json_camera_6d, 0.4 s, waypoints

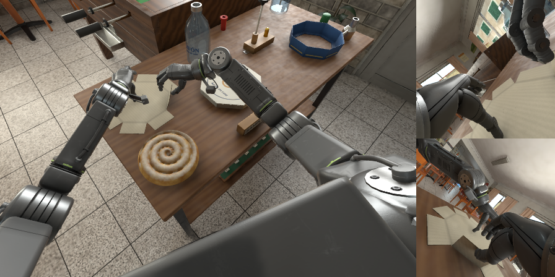R -135 -163 652, -53 45 72, -85 -29 -44, 28, tips 13 20 104, 18 60 105, 3 60 105, -10 60 102, -23 61 92. L -263 -187 693, -6 6 100, 10 99 -5, 81, tips 10 9 102, 18 -89 104, 3 -90 105, -11 -90 102, -24 -88 86. Base. Camera 516, 0 -54 -84
{"right": {"position": [-0.135, -0.163, 0.652], "rotation": [-0.016, 0.845, -0.534, -0.850, -0.293, -0.438], "gripper": 0.028, "thumb": [0.013, 0.020, 0.104], "index": [0.018, 0.060, 0.105], "middle": [0.003, 0.060, 0.105], "ring": [-0.010, 0.060, 0.102], "little": [-0.023, 0.061, 0.092]}, "left": {"position": [-0.263, -0.187, 0.693], "rotation": [0.993, -0.095, 0.065, 0.099, 0.994, -0.054], "gripper": 0.081, "thumb": [0.010, 0.009, 0.102], "index": [0.018, -0.089, 0.104], "middle": [0.003, -0.090, 0.105], "ring": [-0.011, -0.090, 0.102], "little": [-0.024, -0.088, 0.086]}, "base": [0.000, 0.000, 0.000]}

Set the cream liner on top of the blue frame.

{"right": {"position": [-0.107, -0.145, 0.679], "rotation": [-0.016, 0.844, -0.536, -0.850, -0.294, -0.438], "gripper": 0.027, "thumb": [0.013, 0.019, 0.104], "index": [0.018, 0.059, 0.106], "middle": [0.003, 0.060, 0.105], "ring": [-0.010, 0.060, 0.102], "little": [-0.023, 0.061, 0.092]}, "left": {"position": [-0.262, -0.184, 0.699], "rotation": [0.993, -0.100, 0.067, 0.103, 0.994, -0.042], "gripper": 0.081, "thumb": [0.016, 0.014, 0.100], "index": [0.018, -0.089, 0.104], "middle": [0.003, -0.089, 0.105], "ring": [-0.011, -0.090, 0.102], "little": [-0.024, -0.088, 0.086]}, "base": [0.000, 0.000, 0.000]}
